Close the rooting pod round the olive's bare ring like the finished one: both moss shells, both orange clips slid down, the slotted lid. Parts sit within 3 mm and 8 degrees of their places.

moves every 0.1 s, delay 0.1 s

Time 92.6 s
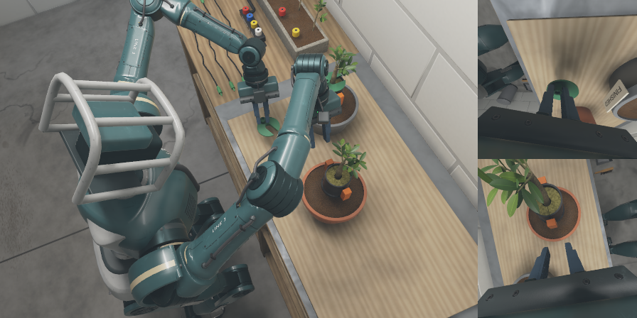C562 R532722375513594468407500463030e501668321 L497750409511590457598497519015e424675460

L520516473499474501500e525491486
L518520477501479502500e531491481
L514521484501487502500e528495483
L509519491500492501500e520504492
L505516497500496501500e512510501
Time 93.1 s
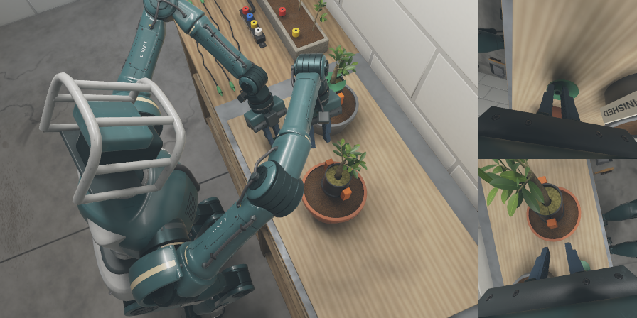C562 R532722375513594468407500463030e501668321 L505758396525590465583499556015e437670452

L502512499e507510503
L501508499e504506502
L500504500e501503501
L500503500500499500500e501501500
Le501500500
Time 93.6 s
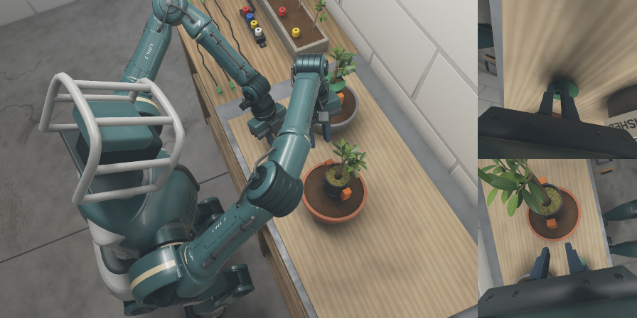C562 R532722375514594468407501463030e501668321 L507763395526590466581499559015e441674452

hold
hold
hold
L499501501
L499500501501500500513
hold
